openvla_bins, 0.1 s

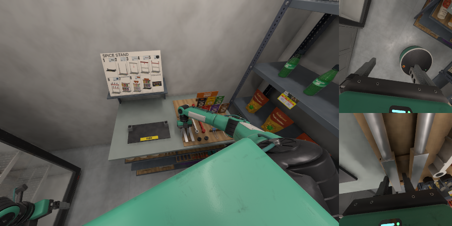R 123 173 911, 7 94 32, 99 -11 10, 38. L -521 442 496, 0 66 75, 90 -32 29, 110. Base. Head -26 49. Camera 1686, 0 -66 -75

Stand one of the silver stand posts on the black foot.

128 128 128 128 128 128 0 128 128 128 128 128 128 255 128 128 128 128 128
